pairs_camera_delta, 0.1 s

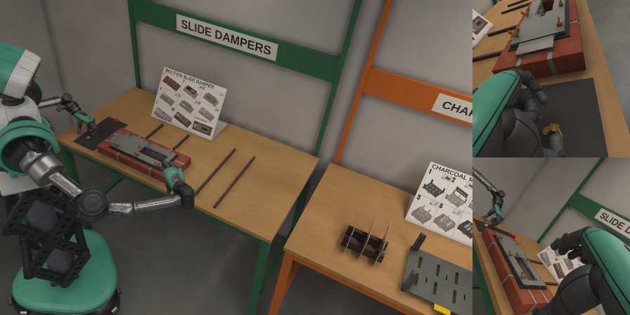R -295 91 1627, -37 18 91, -30 -95 7, 96, tips 15 -8 124, 21 102 125, 4 103 125, -13 103 121, -27 98 105. L -804 -117 2130, 2 94 35, -99 -4 16, 27, tips 16 -18 106, 16 -76 108, 6 -44 74, -10 -40 66, -21 -39 59. Base. Camera 1397, 8 -75 -66

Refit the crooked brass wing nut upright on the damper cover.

R: position x=+0 y=+0 z=+0 grip=+1 thumb thumb_x=+0 thumb_y=+0 thumb_z=+0 middle middle_x=+0 middle_y=+1 middle_z=+0 ring ring_x=+0 ring_y=+1 ring_z=+1 little little_x=-1 little_y=+3 little_z=-2 | L: position x=-1 y=+0 z=+1 rotation rx=-1.3 ry=-8.1 rz=-5.4 grip=-1 thumb thumb_x=+0 thumb_y=+0 thumb_z=+0 index index_x=+0 index_y=+0 index_z=-1 middle middle_x=+0 middle_y=+0 middle_z=-1 ring ring_x=+0 ring_y=+0 ring_z=+0 little little_x=+0 little_y=+0 little_z=+0 | base forward=+0 left=+0 turn_left=+0.0
